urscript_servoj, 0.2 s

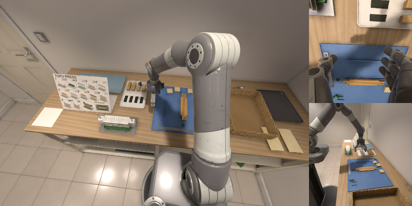R joints -14 36 19 101 -30 51 25, 557 267 163, 3 0 -100, 100 6 3, 119, tips 0 -75 177, 30 68 178, 0 67 178, -30 66 178. Torso joints 874. Base. Head 10 55. Camera 11 169 872, 57 10 -82, 17 -99 0
servoj([-0.2463, 0.6343, 0.3261, 1.7611, -0.5310, 0.8934, 0.4277])
rq_move(56)
set_thumb([0.000, -0.075, 0.177])
set_index([0.030, 0.068, 0.178])
set_middle([0.000, 0.067, 0.178])
set_ring([-0.030, 0.066, 0.178])
set_torso([0.874])
set_base([0.000, 0.000, 0.0000])
set_head([0.1734, 0.9582])

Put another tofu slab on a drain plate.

servoj([-0.1770, 0.6701, 0.3088, 1.7325, -0.5300, 0.8700, 0.3590])
rq_move(82)
set_thumb([0.000, -0.068, 0.176])
set_index([0.030, 0.057, 0.178])
set_middle([0.000, 0.056, 0.178])
set_ring([-0.030, 0.054, 0.178])
set_base([0.000, 0.000, 0.0002])
